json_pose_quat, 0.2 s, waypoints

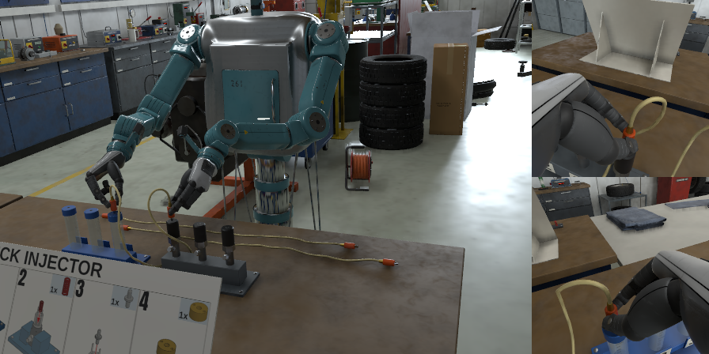R 703 -90 170, 41 58 -71, 81 -59 -2, 3, tips 14 32 125, 16 56 126, 6 45 62. L 691 80 170, 50 -51 -70, -73 -69 -2, 3, tips 14 -33 124, 16 -56 126, 6 -46 62. Base. Camera 1588 763 630, -84 -42 -34, -43 90 -5
{"right": {"position": [0.703, -0.090, 0.170], "rotation": [0.181, -0.826, -0.414, -0.337], "gripper": 0.003, "thumb": [0.014, 0.032, 0.125], "index": [0.016, 0.056, 0.126], "middle": [0.006, 0.045, 0.062]}, "left": {"position": [0.691, 0.080, 0.170], "rotation": [0.147, 0.844, -0.367, 0.362], "gripper": 0.003, "thumb": [0.014, -0.033, 0.124], "index": [0.016, -0.056, 0.126], "middle": [0.006, -0.046, 0.062]}, "base": [0.000, 0.000, 0.000]}

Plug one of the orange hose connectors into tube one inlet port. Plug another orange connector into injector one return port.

{"right": {"position": [0.702, -0.090, 0.165], "rotation": [0.181, -0.827, -0.413, -0.336], "gripper": 0.000, "thumb": [0.016, 0.054, 0.117], "index": [0.020, 0.036, 0.118]}, "left": {"position": [0.690, 0.080, 0.167], "rotation": [0.147, 0.845, -0.366, 0.361], "gripper": 0.000, "thumb": [0.017, -0.051, 0.118], "index": [0.019, -0.038, 0.118], "middle": [0.006, -0.045, 0.062]}}
